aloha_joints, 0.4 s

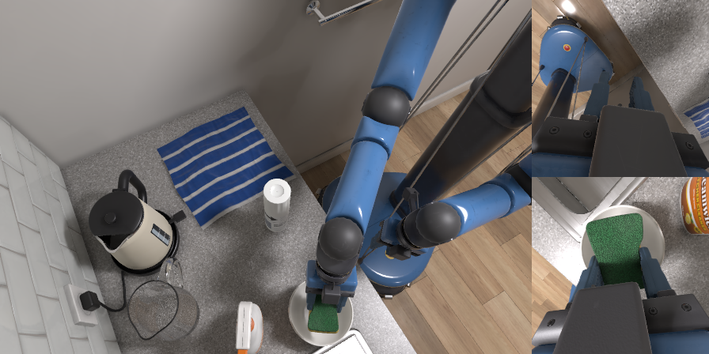R joints -38 40 61 6 -80 -18, 582 213 132, 21 31 -93, 83 -56 0, 51. L joints -3 -9 127 9 -109 50, 384 167 100, 13 -15 -98, 68 -71 20, 30. Torso joints 816. Camera 727 248 971, -19 -39 -90, -88 48 -2
[-0.053, -0.165, 2.214, 0.153, -1.909, 0.878, 0.32, -0.670, 0.698, 1.062, 0.112, -1.395, -0.306, 0.54, 0.816]

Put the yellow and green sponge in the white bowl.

[-0.053, -0.164, 2.214, 0.153, -1.909, 0.879, 0.32, -0.669, 0.693, 0.981, 0.115, -1.310, -0.317, 0.52, 0.816]
